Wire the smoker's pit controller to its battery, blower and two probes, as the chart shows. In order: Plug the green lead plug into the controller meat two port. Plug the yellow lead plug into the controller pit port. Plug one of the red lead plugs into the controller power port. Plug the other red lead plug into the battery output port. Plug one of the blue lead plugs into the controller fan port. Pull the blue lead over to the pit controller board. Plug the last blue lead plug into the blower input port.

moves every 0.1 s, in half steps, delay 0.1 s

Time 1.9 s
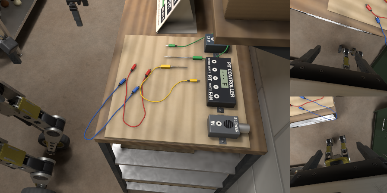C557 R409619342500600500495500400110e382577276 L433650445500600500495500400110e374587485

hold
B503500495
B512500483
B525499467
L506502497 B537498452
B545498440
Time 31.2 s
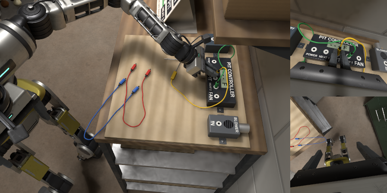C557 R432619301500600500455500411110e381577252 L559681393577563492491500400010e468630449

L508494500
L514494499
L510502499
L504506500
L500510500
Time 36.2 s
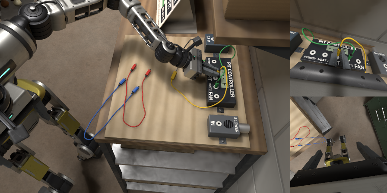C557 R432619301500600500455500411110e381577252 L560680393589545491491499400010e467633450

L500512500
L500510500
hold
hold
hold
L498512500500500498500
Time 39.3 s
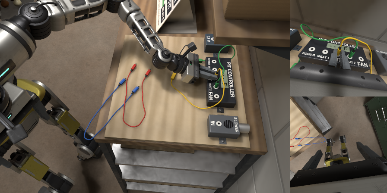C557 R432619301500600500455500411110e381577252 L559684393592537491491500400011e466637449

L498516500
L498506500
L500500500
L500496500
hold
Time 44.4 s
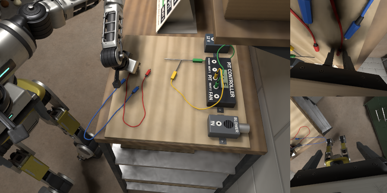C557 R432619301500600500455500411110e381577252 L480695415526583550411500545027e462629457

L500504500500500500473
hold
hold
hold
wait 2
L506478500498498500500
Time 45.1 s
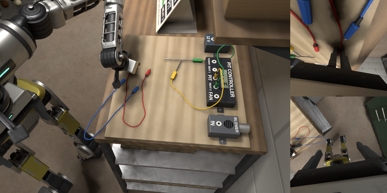C557 R432619301500600500455500411110e381577252 L479695415526583550411500545012e462629456

L514452501496496496500
L530436500487484479500
L544436500478472465500
L556446501468462456500
L564456501464458452500
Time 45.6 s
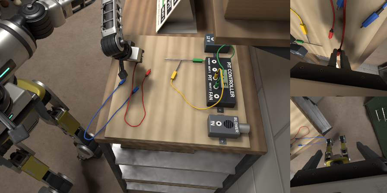C557 R432619301500600500455500411110e381577252 L487682415534583544407521530012e458626460

L570464500460458454500
L574470500458460456500
L578476500456462458500
L582480500454462462500
L584486498452462463500
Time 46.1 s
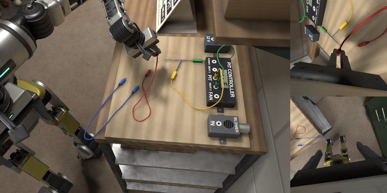C557 R432619301500600500455500411110e381577252 L507673415553580529422559480012e452625466

L588488499450464465500
L588494499446466467500
L590496499444466469500
L590502499441466471500
L588506499437468475500
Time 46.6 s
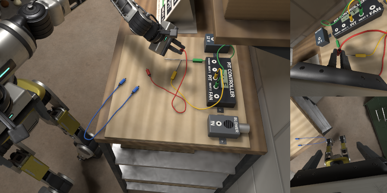C557 R432619301500600500455500411110e381577252 L530671415569571513457555429012e450625466

L584510498437470477500
L578512496437472479500
L574518496441476483500e521504485
L570522496449480487500e527506479
L562524495466488492500e529508476
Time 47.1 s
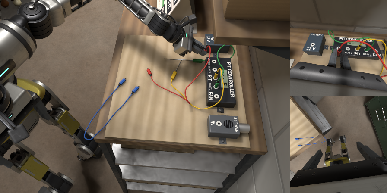C557 R432619301500600500455500411110e381577252 L552674414581559496486511402012e454626464

L550526495482494495500
L532518496
L512512499
L502504500
hold
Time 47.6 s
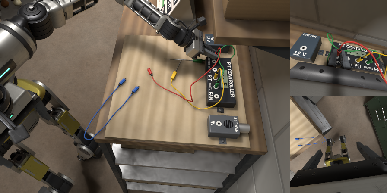C557 R432619301500600500455500411110e381577252 L562679414583555492491500400012e460628459

L500502498
hold
hold
hold
L500500500
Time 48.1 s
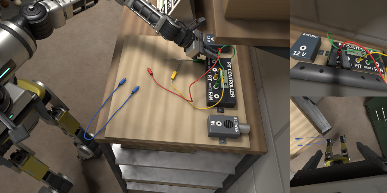C557 R432619301500600500455500411110e381577252 L562679414583555492491500400012e460628459

hold
hold
hold
hold
hold
hold
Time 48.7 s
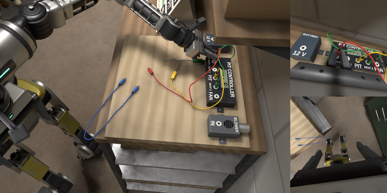C557 R432619301500600500455500411110e381577252 L562679414583555492491500400012e460628459

hold
hold
hold
hold
hold
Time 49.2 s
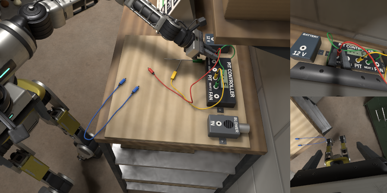C557 R432619301500600500455500411110e381577252 L562679414583555492491500400012e460628459

hold
L502506500
L502512502
L502514500500502502500
L500512500
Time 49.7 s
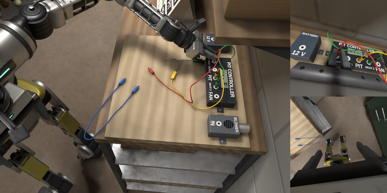C557 R432619301500600500455500411110e381577252 L562680414583556492491500400012e460629458

L500512500500500500500
L498514500
hold
hold
L500510500
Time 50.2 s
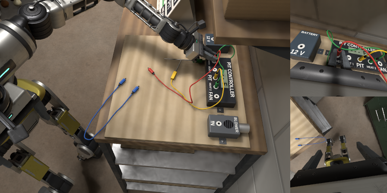C557 R432619301500600500455500411110e381577252 L562682414583555492490500400012e460629458

hold
hold
L500516500
L498524500
L498528500
L500532500
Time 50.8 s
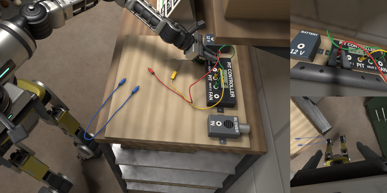C557 R432619301500600500455500411110e381577252 L562682414583554492490500400012e460630458

L500534500
L500524500
L500516500
L500506500
L500500500
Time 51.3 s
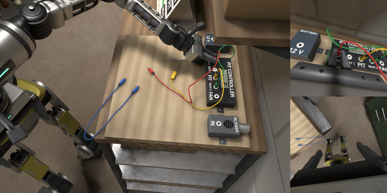C557 R432619301500600500455500411110e381577252 L562684414584554492490500400012e460630458

L500496500
hold
hold
L500496500500500500514
hold
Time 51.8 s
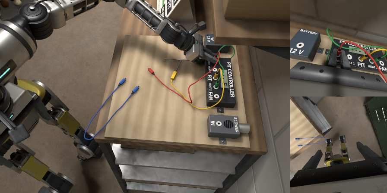C557 R433619301500600500455500411110e381577252 L562684414582556492490500400012e461630458

hold
hold
L496500500
L478488501
L454476504502500500500
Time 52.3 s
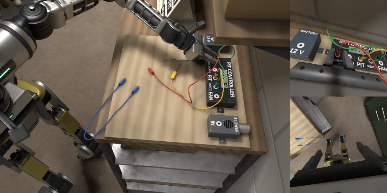C557 R432619301500600500455500411110e381577252 L561683414582556492490500400026e460630458

L432470502512502509500
L422468500521504519508
L420472496532508530500
L422480496540512538500
L424484496542514542500
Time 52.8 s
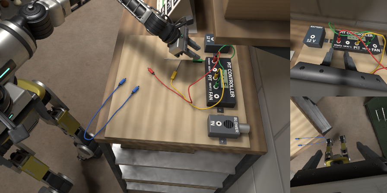C557 R432619301500600500455500411110e381577252 L542675414572569500485516402034e453626465

L424486494540516546500
L426490492538518548500
L426492492535520550500
Re502500500 L426494492531522550500e529486474
L428498492529522552500
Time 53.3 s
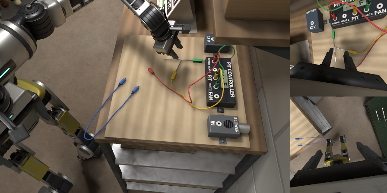C557 R432619301500600500455500411110e381577252 L522672412540590519459536416034e457624461

L434502493525522553500
L438506493523522555500
L442510493519522555500
L448514493515522555500
L456518496511520553500
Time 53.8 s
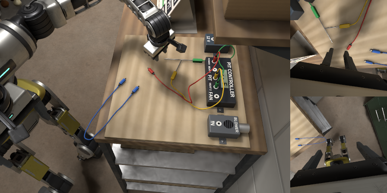C557 R432619301500600500455500411110e381577252 L506673411500594534428523435034e465622453

Re500500500 L464524496509518549500e524498465
L472532497506512536500e517492473
L482534497503508522500
L490526499
L496514500
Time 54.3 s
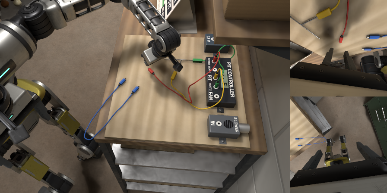C557 R432619301500600500455500411110e381577252 L498681410474587541416500446034e471622446

L500506500
hold
hold
hold
L500516498500498500492
L500534498500496500500
